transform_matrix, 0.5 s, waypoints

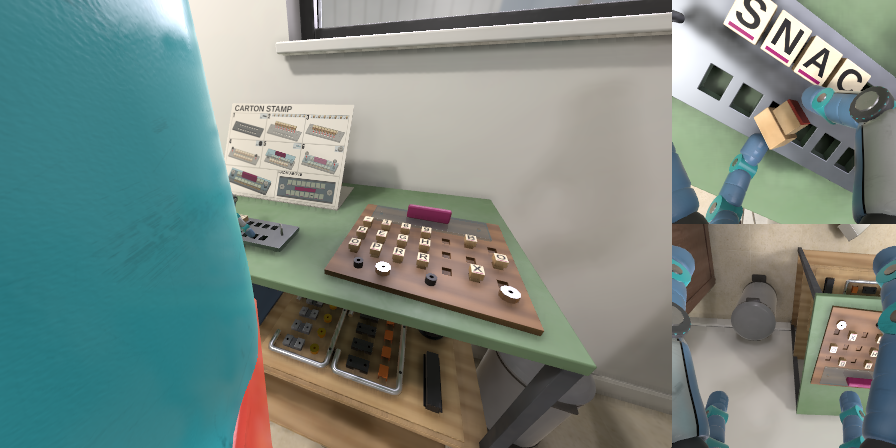R 450 -108 410, 0 0 -100, 0 100 0, 126, tips 0 -73 123, 72 0 123, 0 72 123, -72 0 123. L 119 604 33, 14 23 -96, 85 47 24, 36, tips 0 25 123, 98 0 106, 0 -25 123, -98 0 106. Base. Head 60 30. Camera 121 78 291, 43 75 -50, 87 -50 0
right matrix: -1.000 0.000 -0.005 0.450 0.000 1.000 0.001 -0.108 0.005 0.001 -1.000 0.410; gripper: 0.126; thumb: 0.000 -0.073 0.123; index: 0.072 0.000 0.123; middle: 0.000 0.072 0.123; ring: -0.072 0.000 0.123
left matrix: -0.511 0.848 0.141 0.119 0.850 0.473 0.232 0.604 0.130 0.238 -0.963 0.033; gripper: 0.036; thumb: 0.000 0.025 0.123; index: 0.098 0.000 0.106; middle: 0.000 -0.025 0.123; ring: -0.098 0.000 0.106
base: 0.000 0.000 0.000
head: 1.046 0.524

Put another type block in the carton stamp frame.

left gripper: 0.024; thumb: 0.000 0.018 0.123; middle: 0.000 -0.018 0.123
